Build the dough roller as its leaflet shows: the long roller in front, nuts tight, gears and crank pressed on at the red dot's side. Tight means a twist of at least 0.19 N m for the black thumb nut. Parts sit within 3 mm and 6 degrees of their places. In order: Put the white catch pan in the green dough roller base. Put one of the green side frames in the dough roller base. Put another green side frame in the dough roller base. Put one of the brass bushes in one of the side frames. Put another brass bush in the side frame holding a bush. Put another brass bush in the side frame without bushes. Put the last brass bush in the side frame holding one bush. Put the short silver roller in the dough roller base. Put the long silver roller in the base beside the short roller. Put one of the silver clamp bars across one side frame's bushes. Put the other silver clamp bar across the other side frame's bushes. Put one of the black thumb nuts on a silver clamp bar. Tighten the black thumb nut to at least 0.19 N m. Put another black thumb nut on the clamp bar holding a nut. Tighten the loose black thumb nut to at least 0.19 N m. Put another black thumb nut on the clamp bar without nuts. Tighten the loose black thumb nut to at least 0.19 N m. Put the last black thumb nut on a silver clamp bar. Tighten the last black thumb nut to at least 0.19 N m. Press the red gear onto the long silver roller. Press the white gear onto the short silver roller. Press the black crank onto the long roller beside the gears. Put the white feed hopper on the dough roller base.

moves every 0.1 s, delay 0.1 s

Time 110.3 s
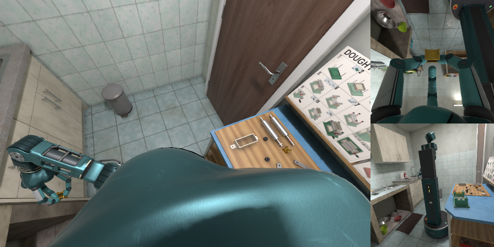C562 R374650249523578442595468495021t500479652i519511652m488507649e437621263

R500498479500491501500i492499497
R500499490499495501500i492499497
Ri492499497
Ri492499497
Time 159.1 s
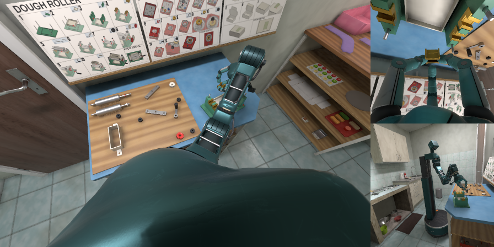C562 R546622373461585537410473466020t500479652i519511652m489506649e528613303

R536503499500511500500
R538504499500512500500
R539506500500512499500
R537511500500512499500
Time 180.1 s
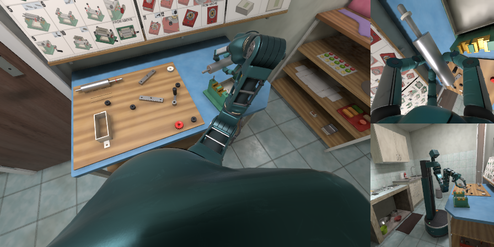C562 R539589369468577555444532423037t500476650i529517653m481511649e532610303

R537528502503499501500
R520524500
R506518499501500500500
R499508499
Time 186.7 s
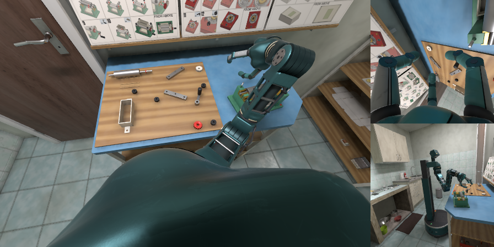C562 R552589367466574558443533425063t500461653i534520653m465520652e541610296

R501500500
R502500499
hold
hold
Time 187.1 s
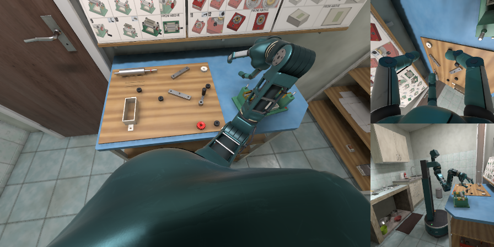C562 R553589367466574558443533425063t500461653i534520653m465520652e540610297

hold
R493499502499501500500
R486498503
R474496506498502499500
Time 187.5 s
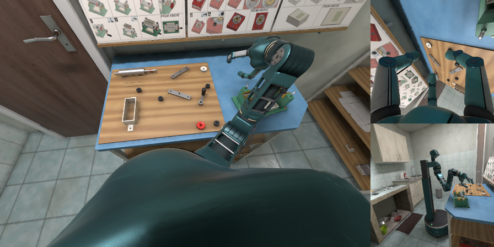C562 R551589368467575558443533425063t500461653i534520653m465520652e540610297

R466495508497503498500
R462494509496504498500
R465495508496503499500
R467496508497503499500
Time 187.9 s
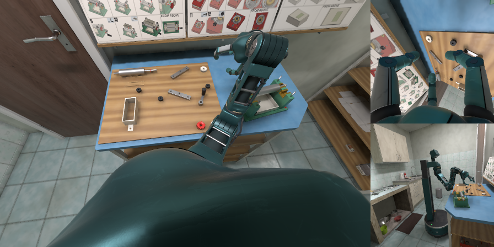C562 R538587371471578556440531426063t500461653i535520653m465520652e532610304

R467497508497503499500
R461499509496504499500
R456502511495504499500
R458504511496504498500
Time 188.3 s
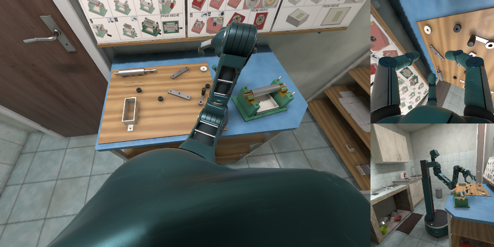C562 R523587374474581553437528428063t500461653i535520653m465520652e521608311

R463505509496503498500
R462507509496503499500
R458508510496504499500
R458509510496504498500
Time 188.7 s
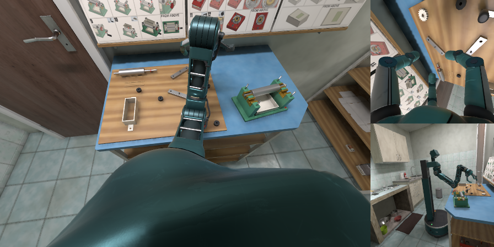C562 R507589378478584550434525429063t500461653i535520653m465520652e506607316

R461509509496504498500
R465508508497503499500
R466508508497503499500
R466508508497503499500
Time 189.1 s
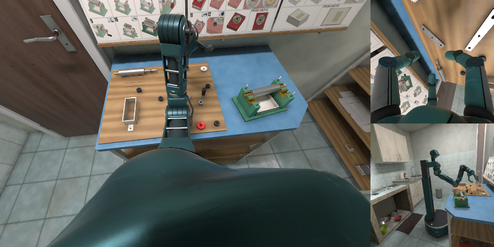C562 R491593382483587546431523432063t500461653i535520653m465520652e492607317

R466508508497503499500
R468507508497503499500
R469507508497503499500
R469507508497503499500
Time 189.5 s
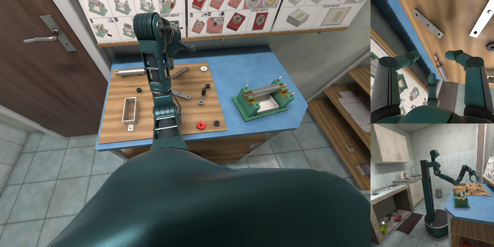C562 R478596385486589543428521434063t500461653i535520653m465520652e481606317

R468508508497503499500
R467508508497503499500
R465508508497503499500
R466508508497504499500
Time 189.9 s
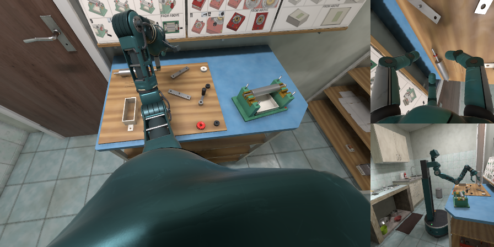C562 R465599389489591539425519436063t500461653i535520653m465520652e472603316

R466508508497504499500
R467507508497503499500
R468507508497503499500
R469507507497503499500
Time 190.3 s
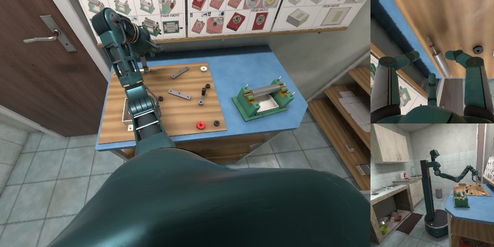C562 R451603392493593535423517439063t500461653i535520653m465520652e463597316

R468507507498503499500
R465508508497503499500
R464509509497503499500
R470507507497502499500
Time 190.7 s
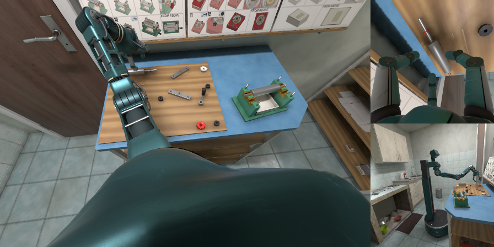C562 R437606395496595531420516442063t500461653i535520653m465520652e455588317

R480505505498502500500
R491502502
hold
R500500500
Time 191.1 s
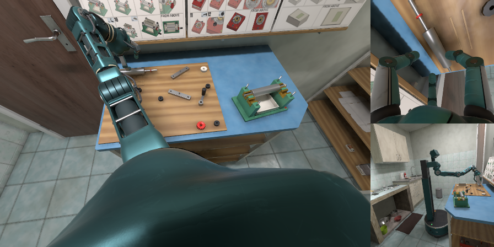C562 R430608397497596529419515444063t500461653i535520653m465520652e450577317

hold
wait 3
R500505502
R499511503500499500500
R498520504
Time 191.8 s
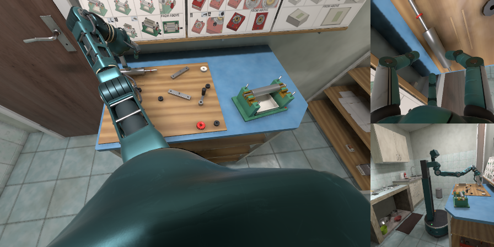C562 R430609397497596529419514443063t500461653i535520653m465520652e450577317

R498527504501499500500
R499528503
R500524501
R500518500
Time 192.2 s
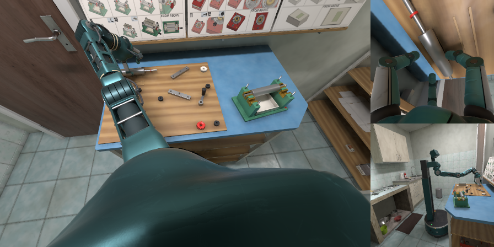C562 R429618399497596529420515442063t500461653i535520653m465520652e451581317

R500512500
R500506500
hold
Rt500503500i498499500m502499500
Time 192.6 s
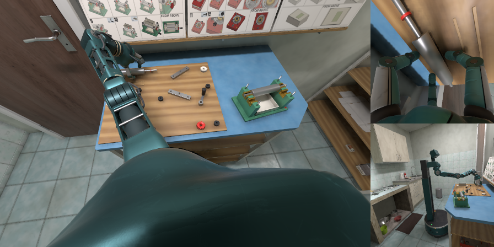C562 R429624399497595530420515442063t500461653i534520652m465520652e451583316

Rt500509500i493496500m507496500
Rt500512500i490494500m510494500
Rt500512500i490494500m510494500
Rt500501500i499500500m501499500
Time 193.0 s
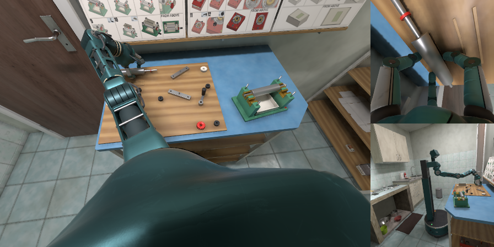C562 R429624399497596529420515442049t500468653i529516652m471517652e451583316

Rt500504497i492495496m505497497
Rt500510495i484491492m512493494
Rt500514494i480488490m516491492
Rt500512495m514492494
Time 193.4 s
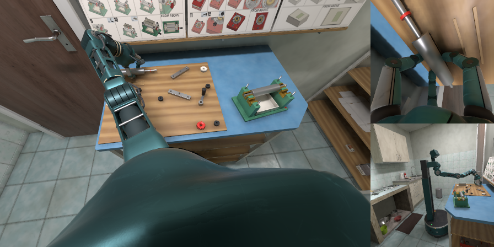C562 R429624399497595529420515442042t500472651i528516652m475514651e451583316

Rt500512496i480488492m515492494
hold
hold
Ri479488491
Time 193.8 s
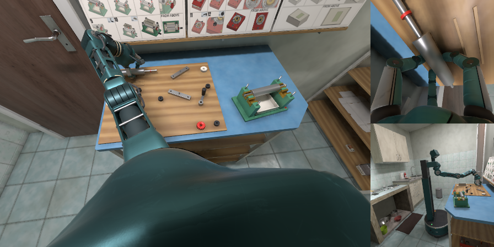C562 R429624399497595530420515443037t500476650i528516652m479512650e451583316

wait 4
R500499499
hold
hold
R500493499
R501486499
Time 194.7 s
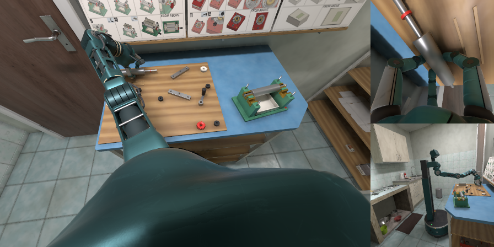C562 R429624399497595530420515443036t500477650i529517652m480512650e451583316

R508477497501500500500
R517471494502500500500
R531473489503499501500
R541477486504499501500
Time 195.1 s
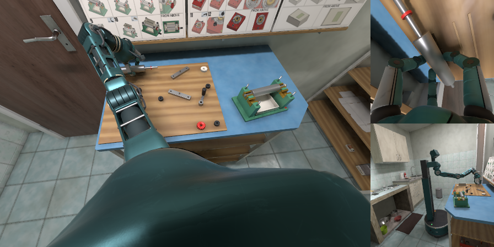C562 R432617397497595531420516443035t500478650i529517653m481511649e452586316

R541484485503499501500
R535486487503499500500
R533487488503499500500
R534486488503499500500
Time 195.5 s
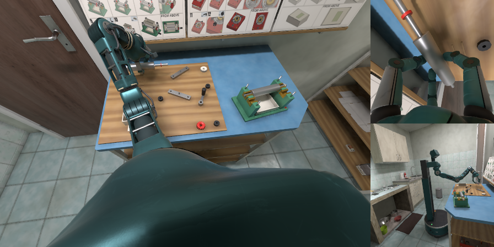C562 R447609392495593536420517442035t500478650i529517653m481511649e460598314

R534485488503499501500
R532486489503499501500
R532487489503499500500
R533487488503499500500
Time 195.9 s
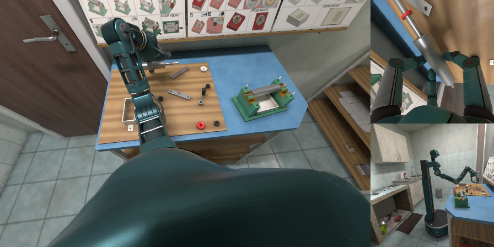C562 R461604387493591540421519442035t500478650i529517653m481511649e467604313

R534486488503499501500
R535486488503499501500
R533487488503499500500
R531487488503499500500
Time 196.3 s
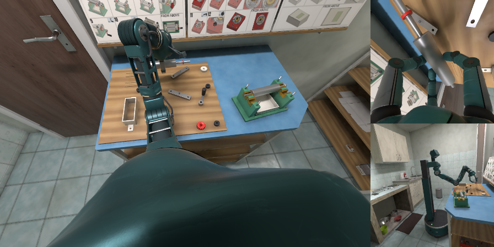C562 R475599383491589544422522441035t500478650i530517653m481511649e475608314

R532486488503500501500
R534486488503499501500
R534486488503499501500
R532487489503499500500
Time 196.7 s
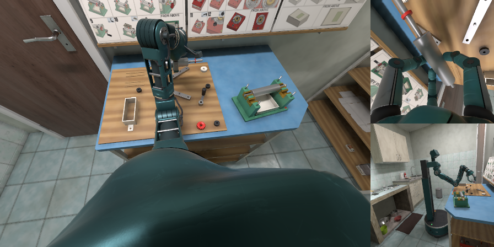C562 R488594378490587548422524442035t500478650i530517653m482511649e484609315

R531487488503499500500
R533486488503499501500
R535486488504499501500
R537486488505499500500
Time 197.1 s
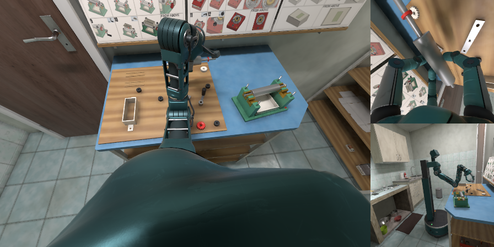C562 R501589373489585552423526442035t500478650i530517653m482511649e494608316

R542486487506499500500
R546486486506499500500
R543490485505499501500
R538495485503499501500
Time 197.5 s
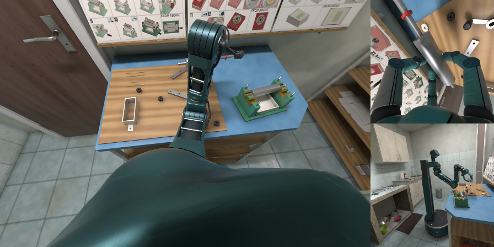C562 R518583369488580558424530443035t500479650i530517653m482511649e510608315

R537500485502499501500
R539503484502499502500
R544506482503499502500
R546508482504499501500
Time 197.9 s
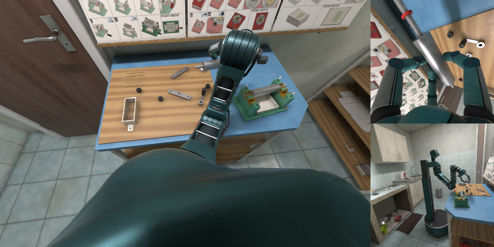C562 R534583363485578561424531443035t500479650i530517653m482511649e525609308

R541508485504499501500
R534507488504499501500
R532506488504499501500
R534506487503499500500
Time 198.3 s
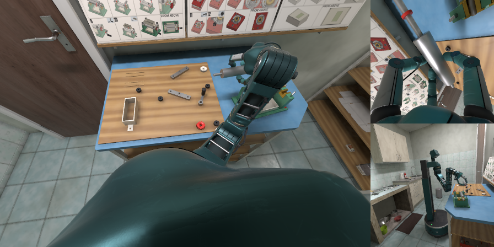C562 R551587357483574565425533443034t500479650i530517653m482510649e537614296

R535506487503499500500
R534506487504499501500
R532507488504499501500
R532506488504499500500
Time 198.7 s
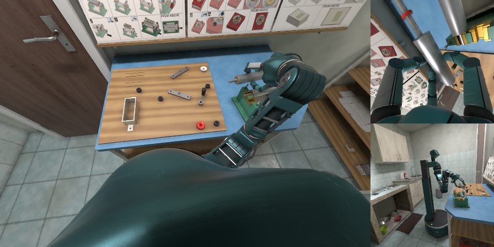C562 R565590352481571568425535443034t500479650i530517653m482510649e543616286

R536507487504499500500
R540508486504499501500
R539513486504500501500
R534516487503500500500
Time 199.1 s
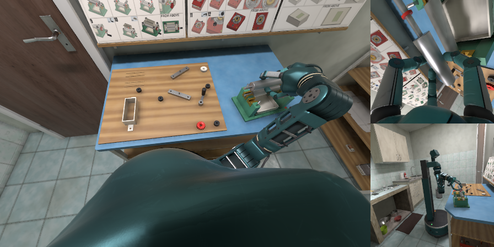C562 R582593346479566572426537444034t500479650i530517653m482510649e549617276

R519518492502500500500
R507514497
R500508500
R499502500
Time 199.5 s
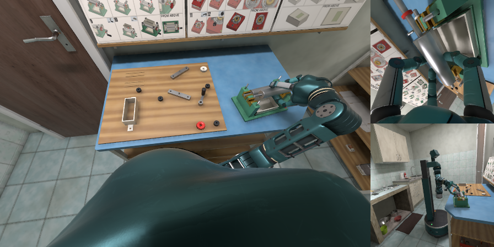C562 R589600344478564574426538445034t500479650i530517653m482510649e549619272

hold
hold
hold
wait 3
R498501501500499500500
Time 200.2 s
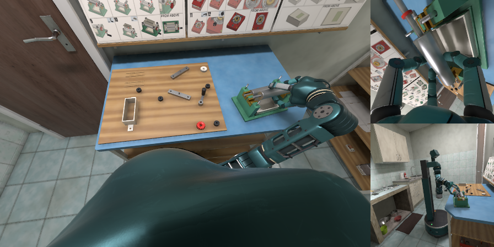C562 R589601344479564574426538445034t500479650i530517653m482510649e548620272

R497504502
R498505502
R499504501499500500500
R499503499
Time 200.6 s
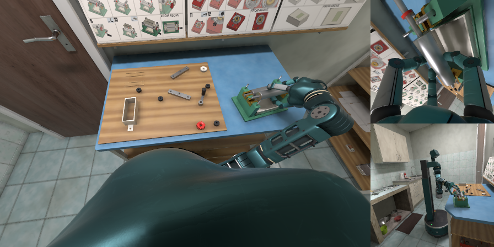C562 R588603345478564574426538444034t500479650i530517653m482510649e548621272

R499502499
R500502499
R500502499
hold
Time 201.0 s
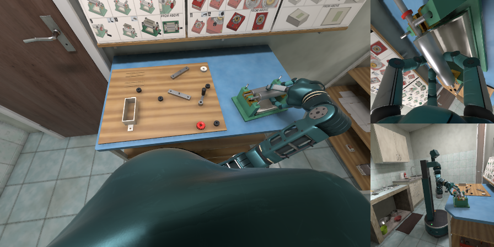C562 R588604345478565573426538444034t500479650i530517653m482510649e547621272

hold
R500499500
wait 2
R499502499
R499505499
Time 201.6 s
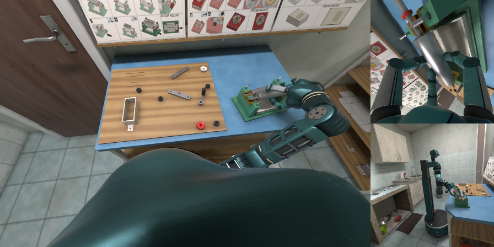C562 R588605345478565573426538444034t500479650i530517653m482510649e547621272

R500508499
R500508499
R500507499
R500505500
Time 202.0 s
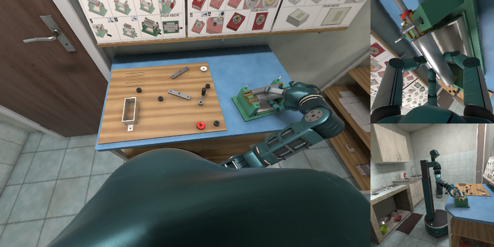C562 R588608344478565573426538444034t500479650i530517653m482510649e545623271

R500502500
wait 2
R499501500t500503499i488493497m505497498
Rt500501500i500500501m501500500
Rt500499500i501500500m499500500
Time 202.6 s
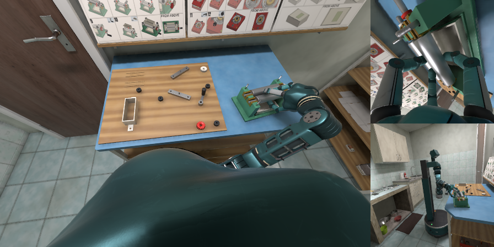C562 R588609345478564573426538444034t500479650i530517653m482510649e545624271

R500501500t500498500i501500499m498501500
Rt500497500i501500499m498501500
Rt500497500i502501499m497502500
Rt500488502i505503500m490506502
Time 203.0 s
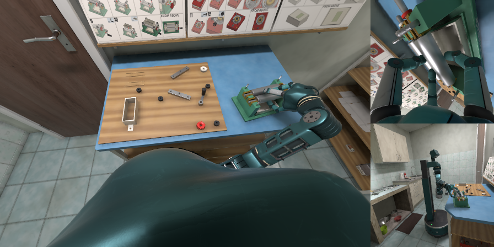C562 R588609345478565573426538444039t500477650i532519653m481511649e545624271

Rt500485502i504502500m487508503
Rt500489502i501501500m488507503
Ri498499500m495503501
R500498498i496498500
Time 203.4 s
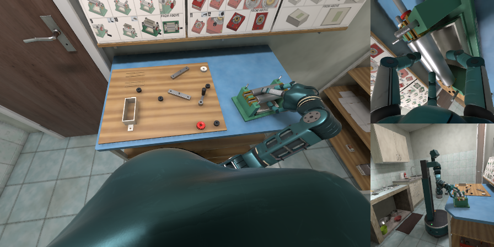C562 R588609345478565573426538444060t500463652i536521653m469518652e545624271

R502494493
R499485486499499500500t500501500
R492476478497498499500
R484471478495498497500t500505500i495497500m504498501
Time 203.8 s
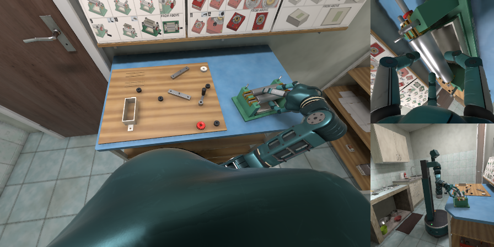C562 R588607342477565573427538444059t500462652i533519653m468519652e546623270

R478471483494497496500t500505500
R474472490493496496500m504498500
R471472496493496497500t500505499i493496498m506496498
R469474500493496497500t500501500i500500499m501499500
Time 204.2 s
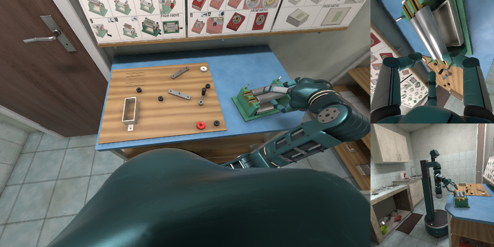C562 R580595334478571567431537438049t500467652i528516653m471517653e551618272

R467479502492495496500t500499500i501501500
R465487505491495495500
R462497508491495495500
R459505514493494495500
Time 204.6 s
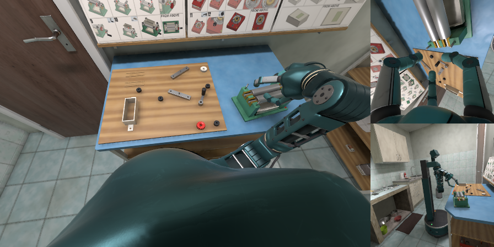C562 R567587335479579557437534430047t500468652i527516652m473516653e553611281

R455510522496491495500
R453513529497490495500
R454514534496492494500
R455512537495494494500
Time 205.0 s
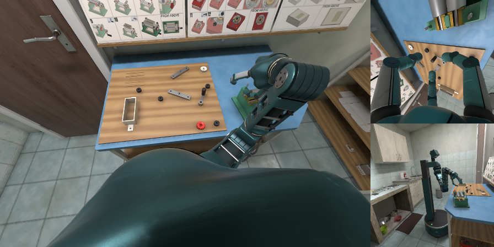C562 R549591343480585549447532422048t500467652i528516652m473516653e543612292

R456510538494495493500
R456509538492497492500
R455508538490498491500
R454509536487498492500
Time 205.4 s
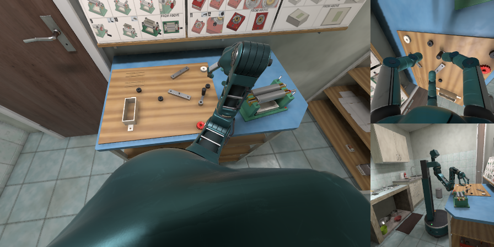C562 R531595358485591539456530415048t500467652i528516652m472516653e524612306

R454513532484498494500
R456516530484498495500
R459518531486498496500
R462519535489497496500
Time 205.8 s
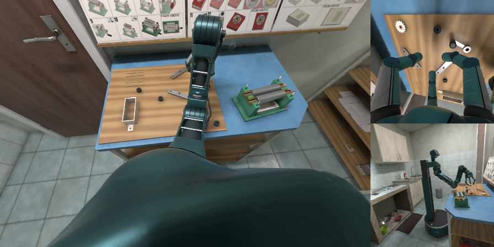C562 R513601371493598518461514409048t500467652i528516652m472516653e506606316

R465520539492497496500
R468520541494497497500
R472518541495497497500
R479513534497498498500
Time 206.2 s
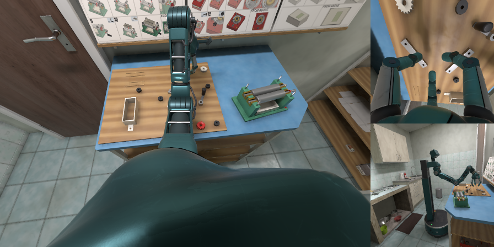C562 R498609386498600504465503406048t500467652i528516652m472516653e494599322

R486509524499498499500
R493505514
hold
hold
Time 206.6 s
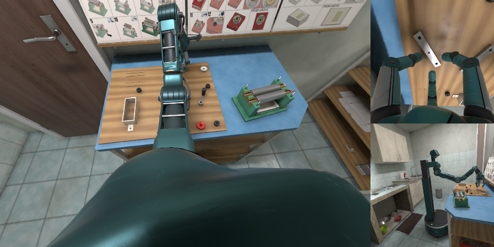C562 R491613396500600499468499405048t500467652i528516652m472516653e489592325

hold
R500500500
hold
hold
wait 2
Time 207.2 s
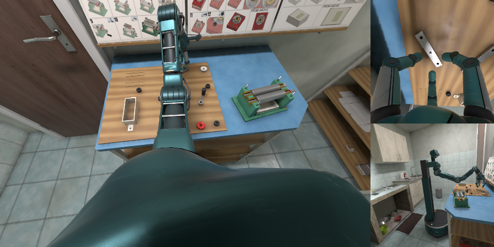C562 R491613397500600500468500405048t500467652i528516652m472516653e489592325

hold
R500500501
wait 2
R500500500
hold
R500501500
R500506503
R500513506
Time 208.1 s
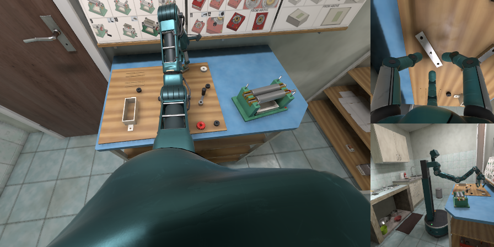C562 R491614397500600500468500405048t500467652i528516652m472516653e489592325

R500522506499500499500
R500527504
R499524502
R500517501
